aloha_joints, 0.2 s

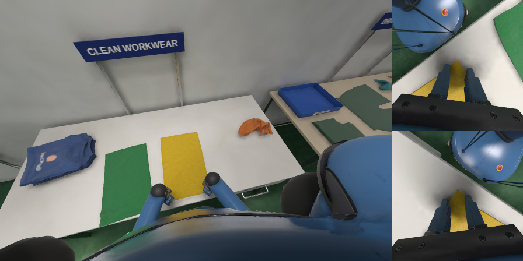R joints -23 -22 102 0 -80 -21, 269 -133 836, 1 1 -100, -71 71 0, 29. L joints -25 -22 102 0 -80 -20, 269 125 835, 1 -1 -100, 71 70 0, 29. Torso joints 836. Base. Head -12 55. Camera 101 -16 1751, 56 -12 -82, -21 -98 0
[-0.441, -0.376, 1.776, 0.003, -1.392, -0.349, 0.31, -0.410, -0.385, 1.783, 0.003, -1.391, -0.374, 0.31, 0.836, 0.000, 0.000, 0.000, -0.211, 0.961]

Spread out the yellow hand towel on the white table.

[-0.449, -0.380, 1.772, -0.003, -1.395, -0.340, 0.37, -0.413, -0.391, 1.784, -0.004, -1.391, -0.370, 0.37, 0.836, 0.000, 0.000, 0.000, -0.211, 0.960]
